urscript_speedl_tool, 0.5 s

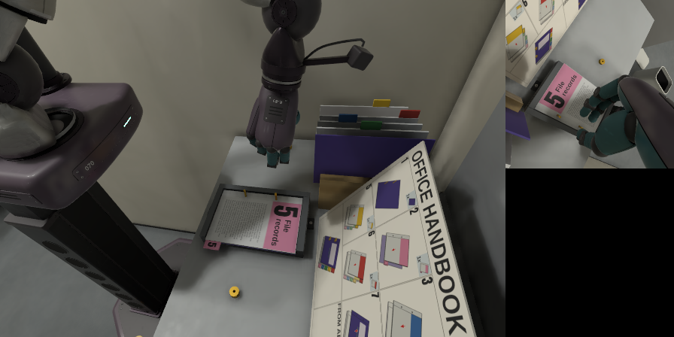R 9 356 384, -2 89 45, -31 42 -85, 16, tips 15 31 124, 24 62 125, 6 63 125, -10 40 66, -22 39 59. Base. Camera 586, -10 72 68, 99 13 0

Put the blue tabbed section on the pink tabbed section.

speedl(in_tool([0.138, -0.179, -0.001, -0.48, 0.11, -0.04]), a=5)
rq_move(213)
set_thumb([0.000, 0.000, 0.000])
set_index([0.000, 0.000, 0.000])
set_middle([0.000, 0.000, 0.000])
set_ring([0.000, 0.000, 0.000])
set_little([0.000, 0.000, 0.000])
set_base([0.000, 0.000, 0.000])
